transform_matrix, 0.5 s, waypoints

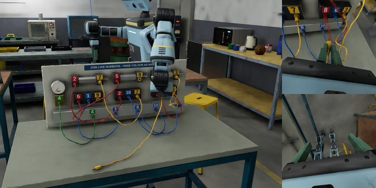R 346 -120 326, 0 0 -100, 0 -100 0, 110. L 94 538 221, -34 -69 -64, -90 43 3, 13. Base. Camera 656 1836 671, -31 -90 -30, -95 32 1
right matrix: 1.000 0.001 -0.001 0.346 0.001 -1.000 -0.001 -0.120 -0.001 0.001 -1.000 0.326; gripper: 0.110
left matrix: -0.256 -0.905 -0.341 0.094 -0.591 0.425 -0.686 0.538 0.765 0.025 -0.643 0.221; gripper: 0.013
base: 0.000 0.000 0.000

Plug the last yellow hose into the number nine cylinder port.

right matrix: 1.000 0.001 -0.001 0.346 0.001 -1.000 0.000 -0.120 -0.001 0.000 -1.000 0.326
left matrix: -0.039 -0.997 -0.064 0.148 -0.646 0.074 -0.759 0.455 0.762 0.012 -0.648 0.269; gripper: 0.000
